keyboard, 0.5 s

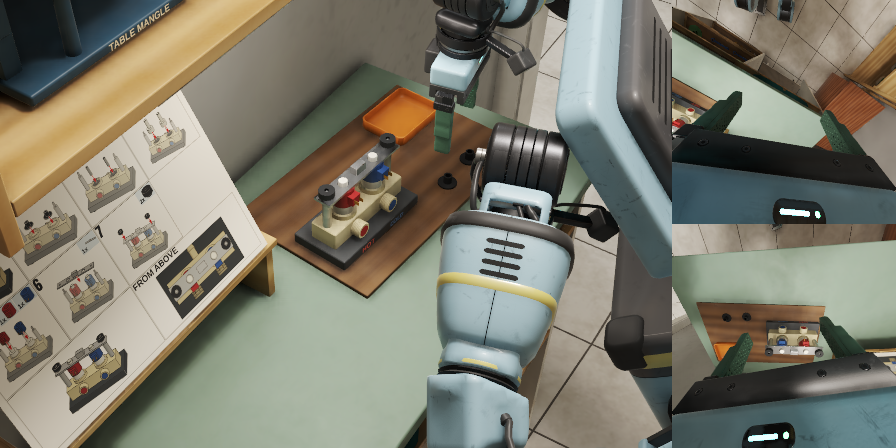R 156 844 1031, 0 100 0, -41 0 -91, 94. L 170 809 670, 0 100 0, -26 0 -97, 110. Base. Camera 1110, 0 71 70, 100 1 0

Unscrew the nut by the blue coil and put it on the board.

R> a54 f64 w77 e8 x62
